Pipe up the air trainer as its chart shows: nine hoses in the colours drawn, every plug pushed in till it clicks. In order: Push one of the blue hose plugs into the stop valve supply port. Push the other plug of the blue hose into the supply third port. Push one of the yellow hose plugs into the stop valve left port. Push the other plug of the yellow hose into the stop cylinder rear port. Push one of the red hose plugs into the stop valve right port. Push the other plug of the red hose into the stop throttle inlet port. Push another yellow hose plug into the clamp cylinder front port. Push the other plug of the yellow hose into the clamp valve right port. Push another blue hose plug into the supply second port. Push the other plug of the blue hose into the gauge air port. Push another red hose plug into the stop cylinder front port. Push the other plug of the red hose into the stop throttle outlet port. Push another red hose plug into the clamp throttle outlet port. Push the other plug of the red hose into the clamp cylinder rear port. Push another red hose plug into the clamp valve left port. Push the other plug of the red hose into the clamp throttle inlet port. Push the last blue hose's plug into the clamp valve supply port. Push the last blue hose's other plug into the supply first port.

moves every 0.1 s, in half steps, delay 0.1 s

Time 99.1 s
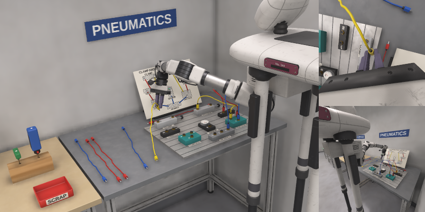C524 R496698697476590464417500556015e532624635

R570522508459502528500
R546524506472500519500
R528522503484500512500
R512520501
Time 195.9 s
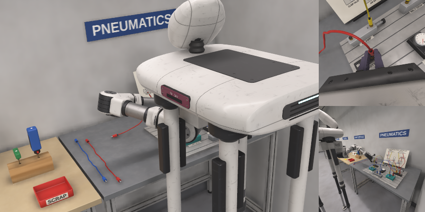C524 R511707668489570570599500516015e444641582

R500508500
hold
hold
hold
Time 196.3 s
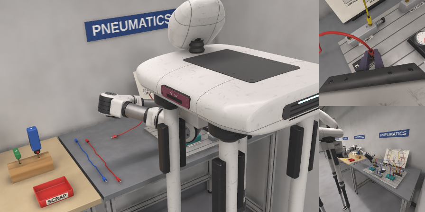C524 R511708668489570570599500516015e444642582

hold
R494502500
R488506499
R488508497
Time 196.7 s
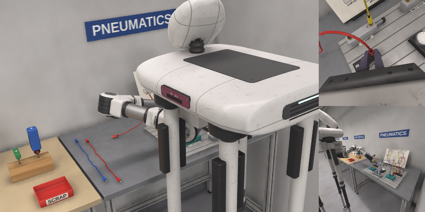C524 R510708668489570570599500516015e443642581

R490510497
R494512498
R498514499
R500514500
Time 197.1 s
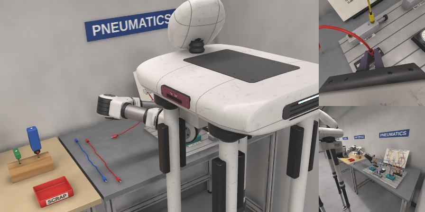C524 R509711668489570570599500516015e442643580

R500514500
hold
hold
hold
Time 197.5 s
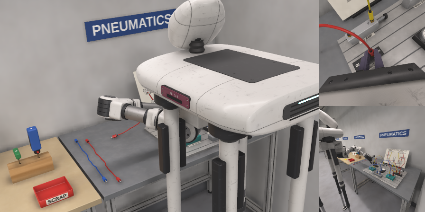C524 R509712668489570571599500516015e442644581

hold
R498506501
R498510501
R498516501
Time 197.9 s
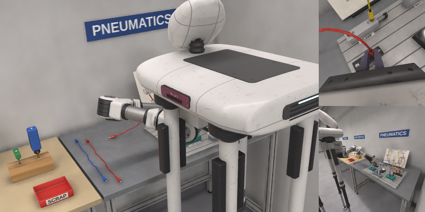C524 R509712668489570571599500516015e442645581

R499524502
R499530502
R498532501
R498518501
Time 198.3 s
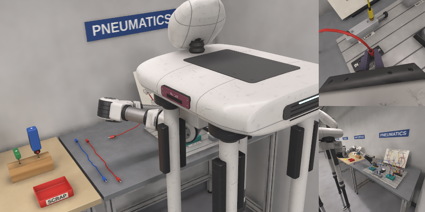C524 R509714668488568572599500516015e442646581

R498512501
R498504501
R498498501
hold
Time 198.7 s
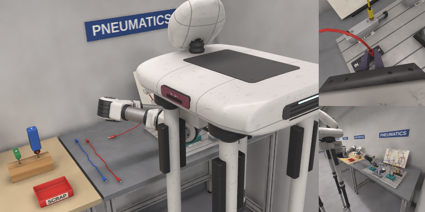C524 R509714668489570571599500516015e443645581

hold
hold
R499498502500498500517
R499500502
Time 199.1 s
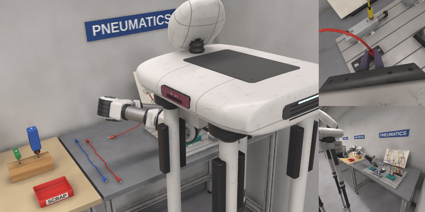C524 R509714668489570570599500516015e443645581

R498500501501500502500
R498500499e497506497
R499496496
R503490488
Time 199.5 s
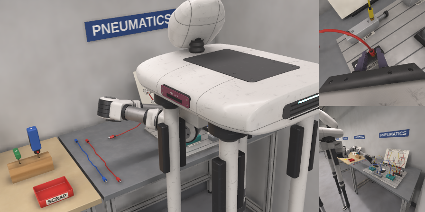C524 R509714668488570570599500516032e443646581

R501482480498496499500
R499476471496492499500
R494474461494482498500
R487476455490468497500
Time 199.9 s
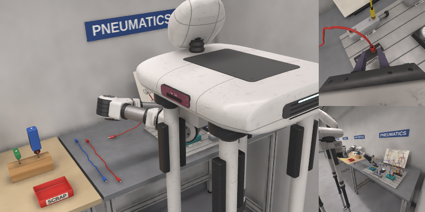C524 R509710663485571569598500521032e442644580

R477480455485452494500
R469488453481440493500
R459494452480428489500
R455498453479420484500e508522517
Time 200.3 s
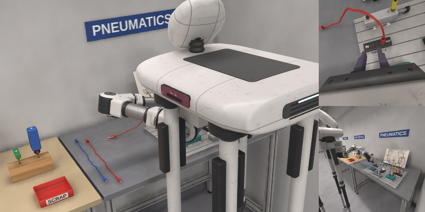C524 R502706651464580548580499560032e444642583

R453502452480416480500e503502505
R453502452483416479500e500470494
R450498454487416478500e492464477
R451500458490416475500e481494462
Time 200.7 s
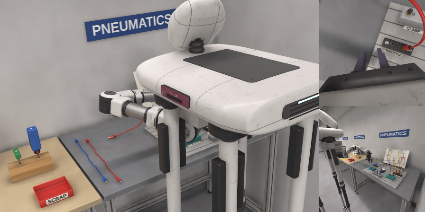C524 R492706641459590514531500595032e443639581

R449502468495418472500
R444500477499418473500
R442500485503418474500
R439500494509418475500
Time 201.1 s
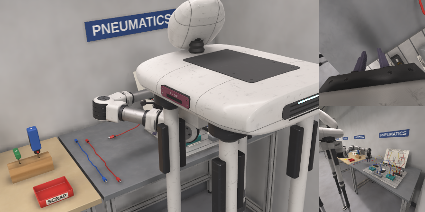C524 R483706636475597494478500598032e439642573

R435500502512418476500
R432500507516420479500e480536428
R433500509520420480500
R433500509521418483500
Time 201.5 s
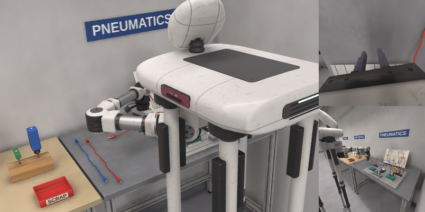C524 R469706636496600495426500568032e434649558

R434500507524418488500
R434500507525420492500
R433500509526420495500
R435500512527418499500e501530449
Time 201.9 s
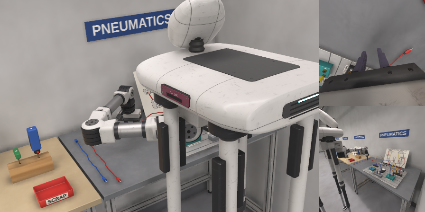C524 R453706638502599515400501506032e433656541

R441502520528418503500
R447504527527418507500
R451508535524418512500
R456510542521418514500
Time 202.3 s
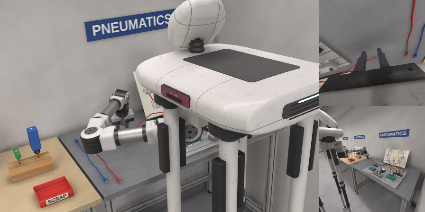C524 R441707643482594529414500448032e433660538

R460510549520418518500
R463512554517418521500
R466512557514418524500
R467512555509418527500
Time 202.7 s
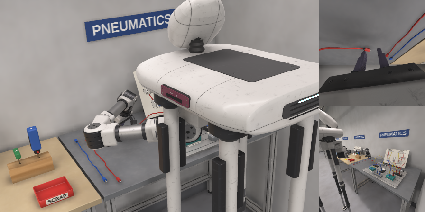C524 R433709652457587524452501412032e434661549

R467514553505422528500
R468518550502426525500e544472632
R472520542500436523500e549458621
R478516536499450518500
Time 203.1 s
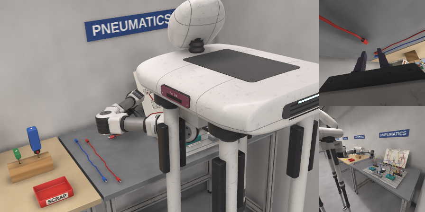C524 R426713664435575493511500401032e443658581

R488522524499466512500
R492524514498478508500
R496520507
R499512502499498502500
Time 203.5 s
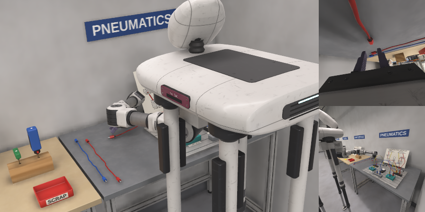C524 R424717668433571479529500404032e449660592

R500506500
hold
hold
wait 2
R501508498501502496500
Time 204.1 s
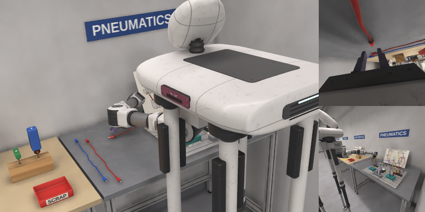C524 R424718668432571480529500404032e450661592

R501516496502502492500
R499522496503504488500
R497524495503504488500
R499522498
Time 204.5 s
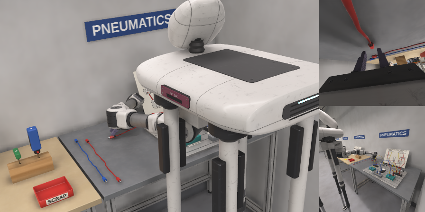C524 R423722667436575482527500404032e448663589

R500520500
R500516500
R500510500
R500504500
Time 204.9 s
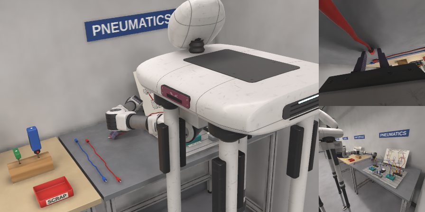C524 R423725667437576483527500404032e448664589

hold
hold
R500500500500500500469
hold
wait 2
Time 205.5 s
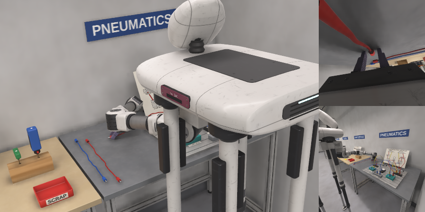C524 R423726667437576483527500404026e448664589

hold
hold
R500498500
R500490500
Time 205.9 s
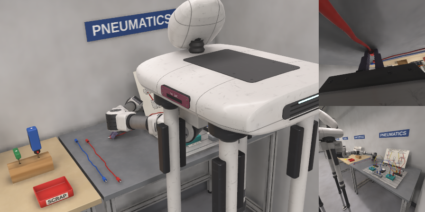C524 R423726667437576483527500404015e448664589

R500482500
R500474500
R500476500
hold
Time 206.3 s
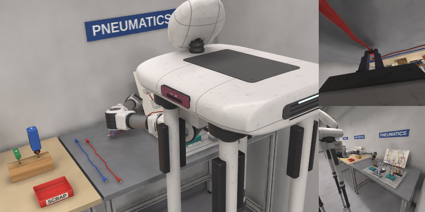C524 R423721667437576483527500404015e447662589

hold
hold
R500492500
R502482501501500498500
R512468503503498490500
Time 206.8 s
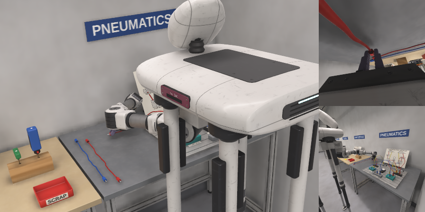C524 R423720667437576483527500404015e447661588

R523456506505496481500
R538442512508494469500
R554432516511492457500e496458499
R575434522516490446500e496452499
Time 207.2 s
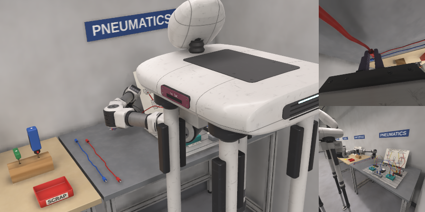C524 R428711668448584485529500404015e447658588

R594442527521486437500e496470493
R608460531524486432500e496508493
R615474535529486431500e494540490
R621490536531486432500e494562484
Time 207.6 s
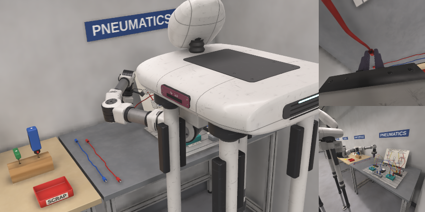C524 R450698675495600498538500408015e445655586

R625498537531486432500
R621502536530486433500
R613506534530486440500
R594514527528488449500
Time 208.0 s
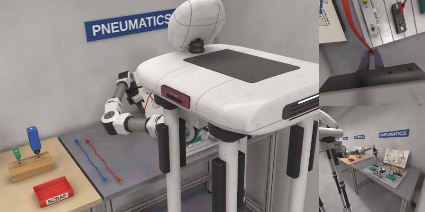C524 R472698682535592519546500411015e445667583

R573520519523492461500
R550524513515494473500
R530524510508496486500
R513520506504498493500
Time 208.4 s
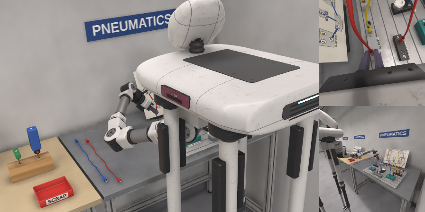C524 R488702686559573536553500415015e449685578

R506514502
R501508498
hold
R500502500
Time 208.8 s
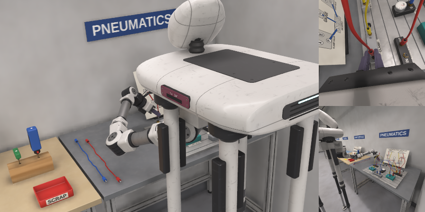C524 R489704687560571537553500415015e449687578

hold
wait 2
R496502499
R495504497
R495508497
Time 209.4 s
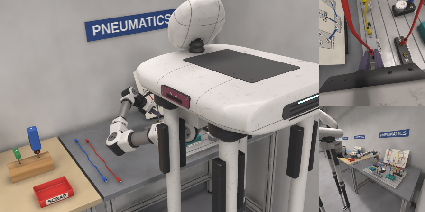C524 R489705687560571537553500415015e449687578

R497510497
R498514499
R500516500
R500516500
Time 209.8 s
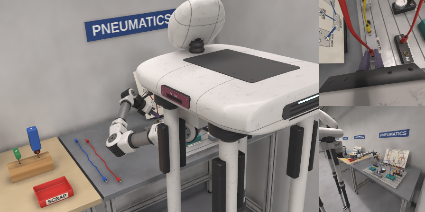C524 R488707686560571537553500415015e449689577

R500512500
R500512500
hold
hold
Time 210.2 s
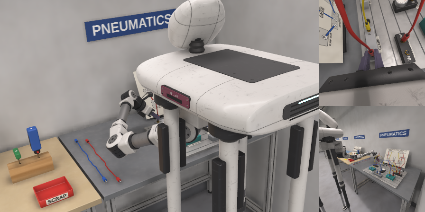C524 R488709686560571538553500415015e449689576

hold
R502510501
R502514501
R500518500
R500524500
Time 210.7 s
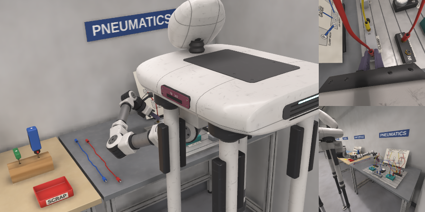C524 R488709686560571538553500415015e450690576

R500530500
R502532501
R502518501
R502512501
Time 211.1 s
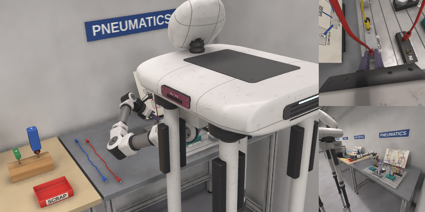C524 R488711686561570539553501415015e450691576

R502504501e502498507
R500498500e502498507
hold
hold
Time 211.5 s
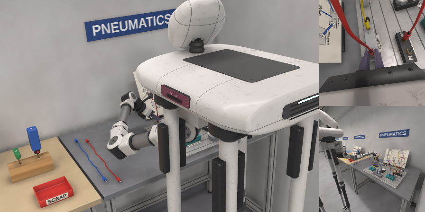C524 R488711686560571537553500415015e450691576

hold
R500498500500500500517
R500500500
hold
hold
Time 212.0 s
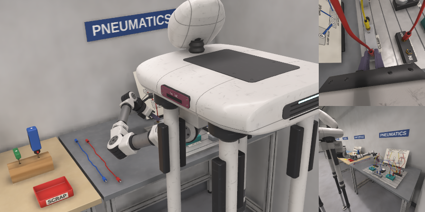C524 R488711686560571537553500415030e450691576

R497496497
R489490493
R478480488499504502500
R470474482499510504500
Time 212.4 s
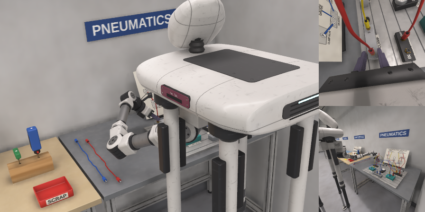C524 R486709685560571537552500415032e449689576

R457468476496520507500
R444466469495534511500
R436466462494550515500
R430470459494564521500
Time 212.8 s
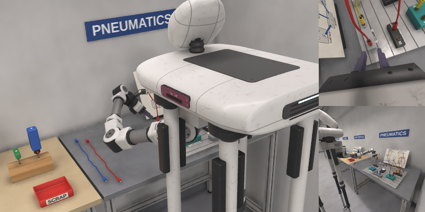C524 R475702678561577520530501405032e446679579

R427472456495576526500
R423474455499582529500e503396542
R422476452503586528500e499380527
R422476450507586529500
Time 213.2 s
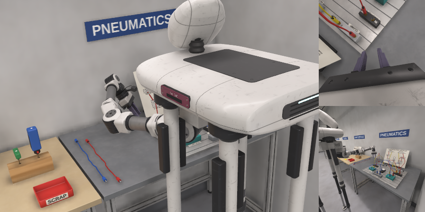C524 R461697670550586491481501402032e447664587

R428478446512586526500e491390481
R435484441516586525500e479396453
R442488429519584522500e468430425
R456494424523586516500
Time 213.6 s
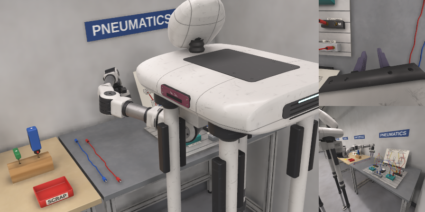C524 R447692658521595477426500432032e444641583

R461496419526586513500
R469496415527586509500
R474498410526584503500
R474500410527584499500
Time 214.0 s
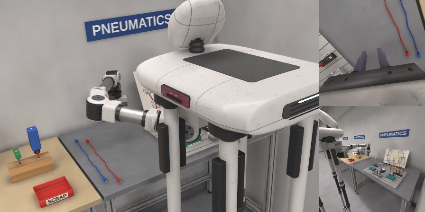C524 R439691640501599489401500489032e436636560

R472500412528584495500
R472500412527586491500
R474500412524586486500
R476502411521586483500
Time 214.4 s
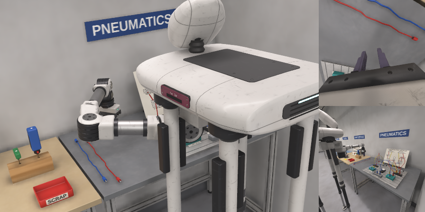C524 R433691621504600509413500549032e434642530

R480506412518584480500
R488510414514586477500e517558443
R499518417511586474500e515544460
R509526418507586473500e510494472
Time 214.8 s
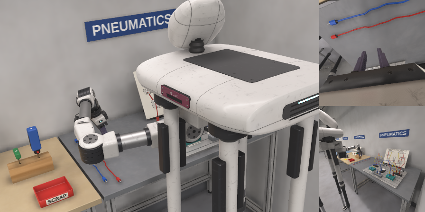C524 R430694600530595511466500594032e438657509

R519534420503586472500e503448480
R527538420499586471500e501434498
R531538421495586472500e498422514
R533544422491586473500e496422532
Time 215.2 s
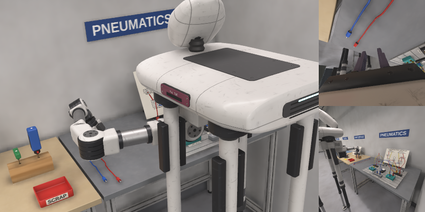C524 R436701583549586486528500596032e439644507

R533542424486582476500e495434542
R531538430485578479500e493454544
R527540439486568484500e491488533
R521542452487554488500e491508527
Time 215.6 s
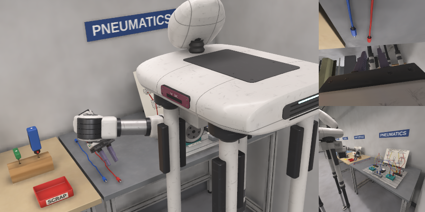C524 R442710568544575451575500567032e438635515

R513540466489538493500e492514521
R508530479493524496500e494500521
R504522491e497488520
R501514498e498488514
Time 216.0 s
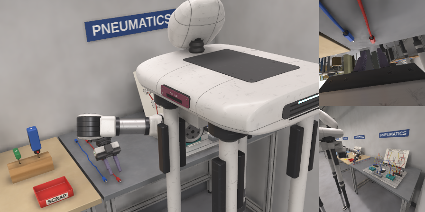C524 R444717563536570439586500551032e436636518

R500508500500500500500e500492508
hold
hold
hold
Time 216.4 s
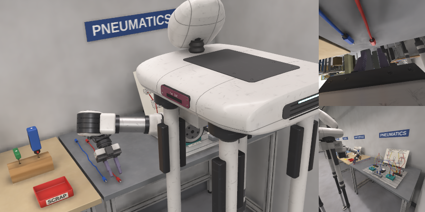C524 R444718563536570439586500551032e436634521

hold
R503506503499498502500
R507514506501496502500
R509522506502494501500
R509526506502494501500
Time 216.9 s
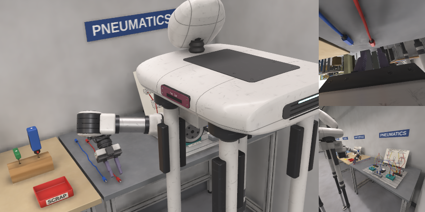C524 R445720564537571440585500552032e436636521

R505524505500496500500
R501520502
R500516500
R500510500
